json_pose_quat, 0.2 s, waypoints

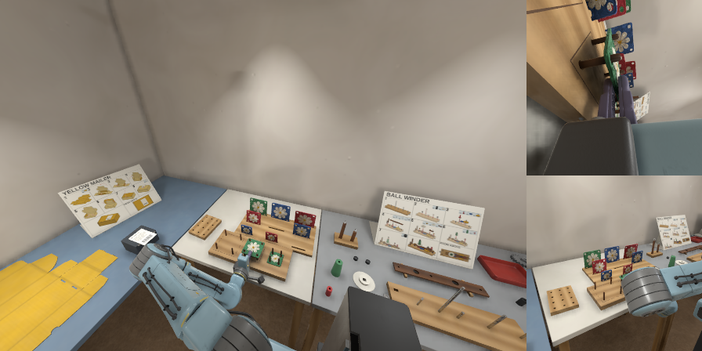R 220 -398 55, 0 -100 0, 0 0 100, 6. Base. Camera -29 99 817, 30 -82 -50, -94 -34 0
{"arm": {"position": [0.220, -0.398, 0.055], "rotation": [0.706, 0.708, -0.002, 0.001], "gripper": 0.006}, "base": [0.000, 0.000, 0.000]}

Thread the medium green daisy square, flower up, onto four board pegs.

{"arm": {"position": [0.220, -0.398, 0.049], "rotation": [0.702, 0.713, -0.002, -0.003], "gripper": 0.000}}
